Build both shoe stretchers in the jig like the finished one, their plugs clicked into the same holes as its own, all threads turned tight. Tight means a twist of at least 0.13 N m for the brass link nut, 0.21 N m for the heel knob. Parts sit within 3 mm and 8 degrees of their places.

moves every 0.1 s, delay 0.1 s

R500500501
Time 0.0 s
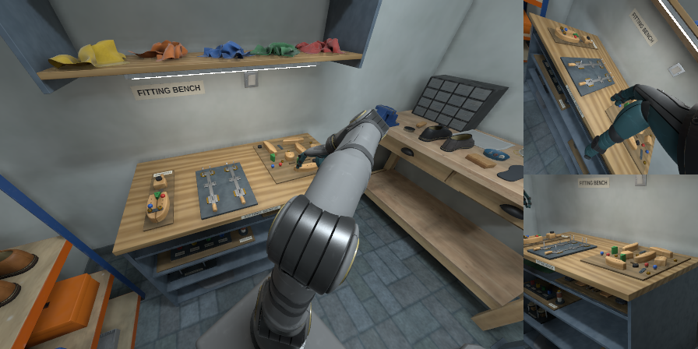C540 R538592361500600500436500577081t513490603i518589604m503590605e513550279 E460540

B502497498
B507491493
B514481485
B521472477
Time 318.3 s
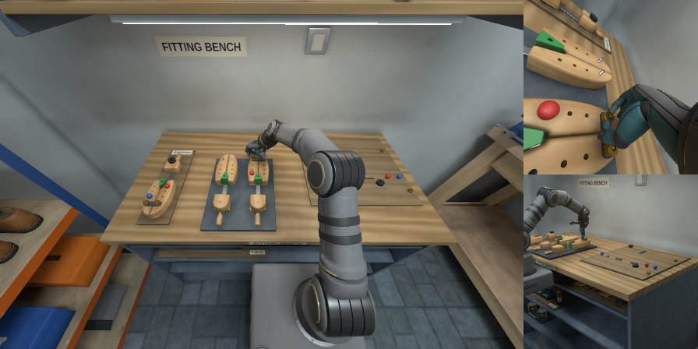C549 R490641394500600500423500564006t513525590i515550591m505537559e535568309 E500549

R501499500500517500500t503509496i502491495m500500497
R500499500500517500500
R500500500500517500500t503510496i502490495m500500498
R500500499500518500500t503512494i501489493m500500498
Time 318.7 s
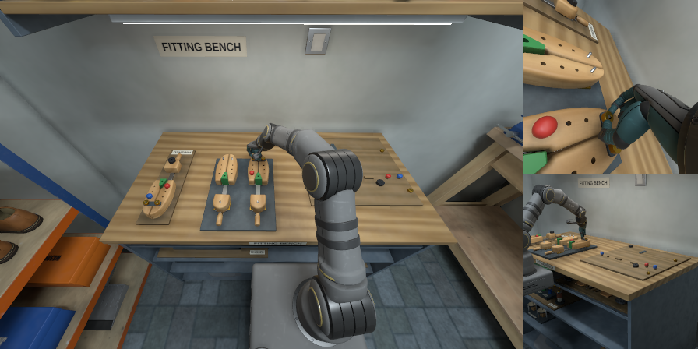C549 R491641394500600500439500579006t513525591i516550591m505537555e531565305 E500549

R501500499500518500500t504514493i502487492
R501500500500517500500t504516492i503485491m500501498
R501500500500513500500t505518490i504483489
R501500500500509500500t505519489i504482488
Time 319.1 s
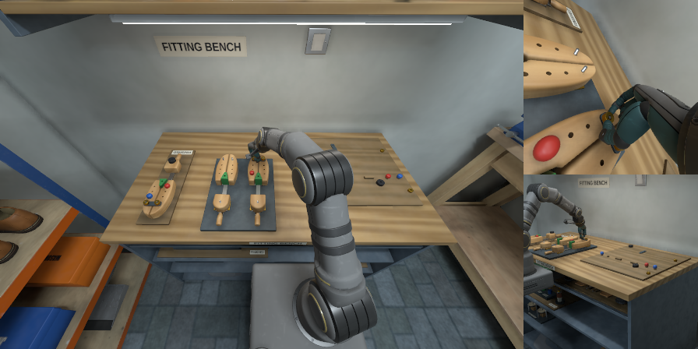C549 R491641394500600500458500591006t512525591i515550592m505537553e525563302 E500549

R501500500499507500500
R501500500499506500500
R501500500500499500500t506519489
hold
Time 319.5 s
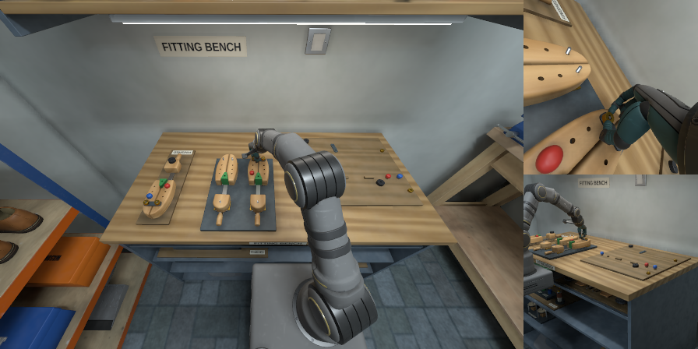C549 R491641394500600500467500594006t512525591i516550592m505538553e521563301 E500549

hold
hold
hold
R501499500500505500500
R501499500500510500500
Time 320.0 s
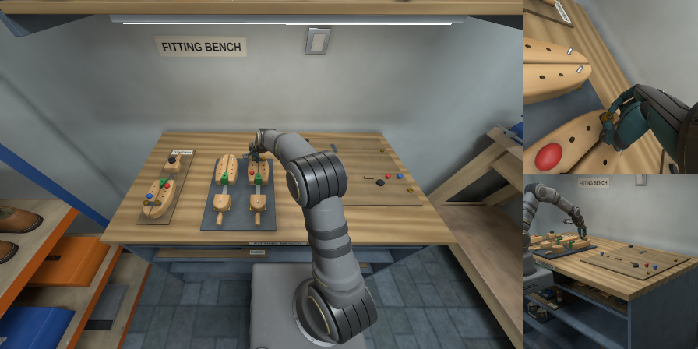C549 R491641394500600500464500593006t512525591i515550592m505538553e523563301 E500549

R501500500500513500500
R501500500500512500500
R501500500500508500500t507520488
hold
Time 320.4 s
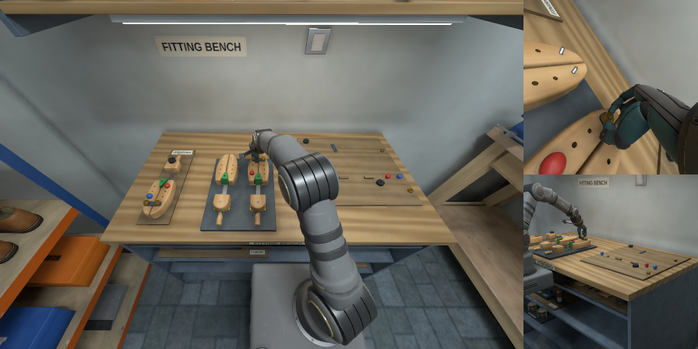C549 R491641394500600500476500597006t511525591i516550592m505538553e518563299 E500549

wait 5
Rt504511495i501490495
R501500500500500500500t499500500i500499500
R501500500500499500500t500499500i500501500
Rt500498500i500502500
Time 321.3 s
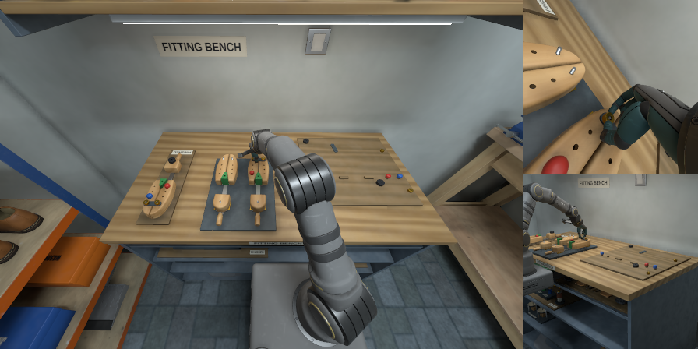C549 R491641394500600500479500598006t511525591i515550592m505538553e517563299 E500549

R501500501500499500500t501497500i500503500
R501499501500499500500t500497500i500503500
Rt500496500i500503500
R500499500500499500500t501499500i500504500m500499503
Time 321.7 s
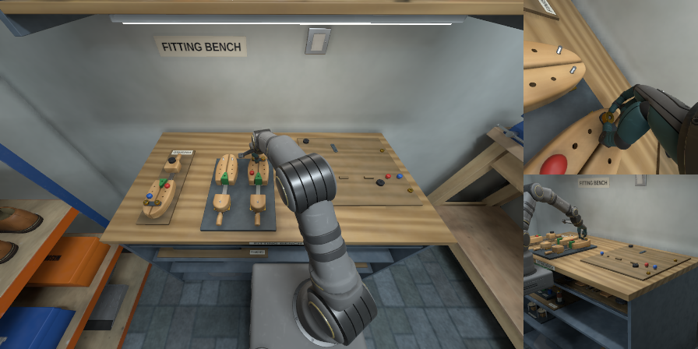C549 R491641394500600500477500597011t511522591i515553592m505538553e518563299 E500549

Rt502501500m500500505
Rt503502500m500500506
R501500500i499500499m500500505
Rm500500504
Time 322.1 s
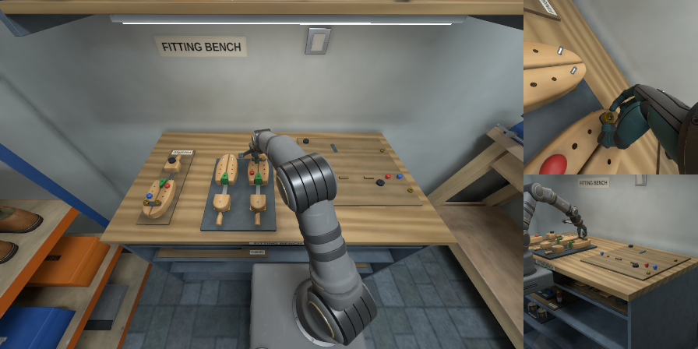C549 R491641394500600500477500597013t512522591i515557592m505537557e518563299 E500549

Rm500499503
hold
hold
R501493500t500496499i499504500m500500501
R503487500
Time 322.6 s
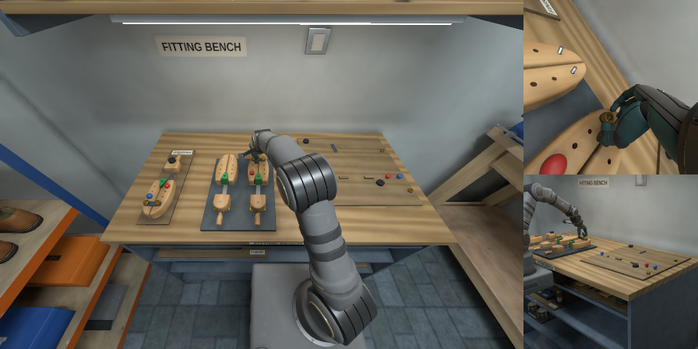C549 R491641394500600500477500597012t514522591i514556591m505536562e518563299 E500549

R514484498500503500500
R529487497500506500500
R548490494500511500500
R563492493500514500500
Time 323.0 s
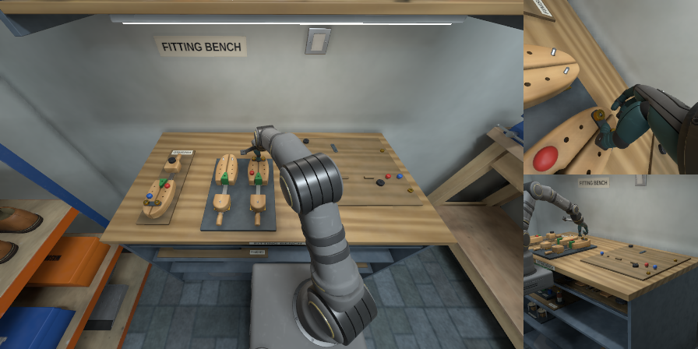C549 R495637393500600500480500598017t514518590i514560591m505536562e520561297 E500549

R573494492500516500500
R577496492499516500500
R577497492499517500500
R577498491500517500500
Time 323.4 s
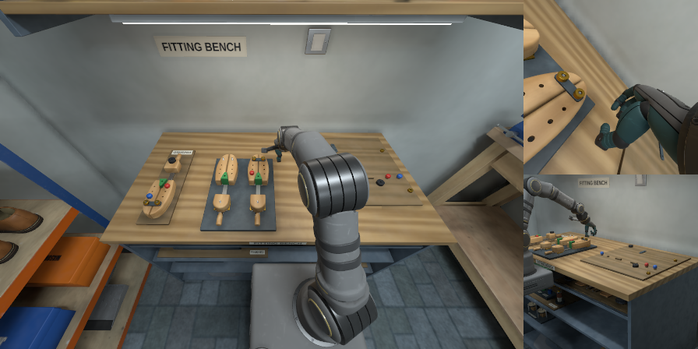C549 R519634390500600501498499600018t514518590i514560591m505536562e527556292 E500549

R577498491500517500500
R577499491500517500500
R577500492499517500500
R577501491499517499500
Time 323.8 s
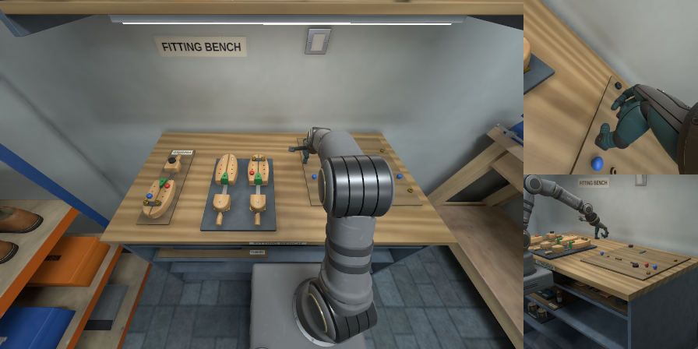C549 R547634387499600501520499598018t514518590i514560591m505536562e533554290 E500549

R577501491500517499500
R577501492500517499500
R577502492500516500500
R577503492500516500500
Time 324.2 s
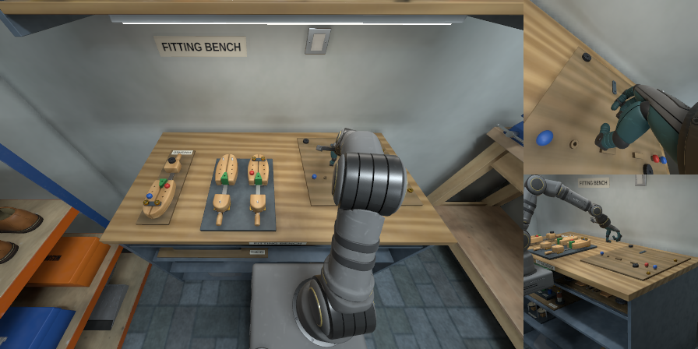C549 R576634383500600500540500591018t514518590i514560591m505536562e539555293 E500549

R577504491500517500500
R577504491500517499500
R576505491500517499500
R577506491500517499500e526525522
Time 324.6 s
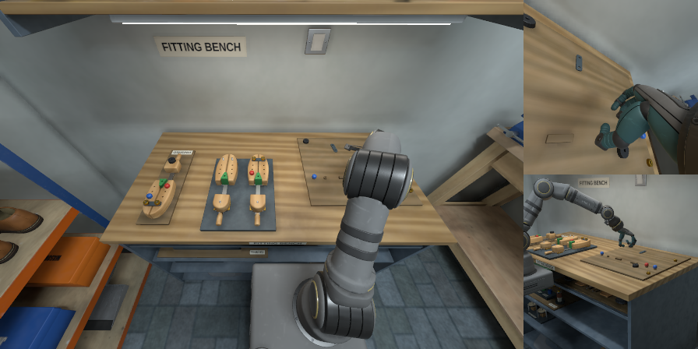C549 R604635380499600500559500581018t514518590i514561591m505536562e547560299 E500549

R576508491500517500500e529530522
R574510492500516500500
R567512493501515500500
R557514493501513499500
